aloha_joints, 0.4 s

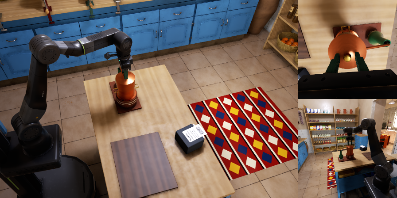R joints -26 36 58 0 86 21, 597 195 247, -1 0 -100, -9 100 0, 40. Torso joints 450. Base. Camera 488 -834 1212, 16 64 -75, 98 -22 2
[-0.460, 0.626, 1.019, 0.006, 1.500, 0.373, 0.36, 0.450, 0.000, 0.000, 0.000]

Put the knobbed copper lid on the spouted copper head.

[-0.464, 0.592, 0.949, 0.006, 1.604, 0.378, 0.36, 0.450, 0.000, 0.000, 0.000]
